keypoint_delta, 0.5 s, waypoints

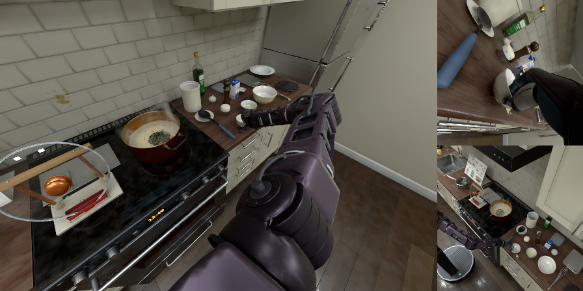R 156 532 640, 25 91 33, -35 -24 91, 0, tips 13 34 104, 18 45 105, 4 44 105, -10 44 102, -23 43 92. Base. Camera 579, 0 74 67, 100 0 0

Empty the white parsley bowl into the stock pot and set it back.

R500512500500500500500500500t501527485i498478487m499496498r501494496l500501500 B500500500
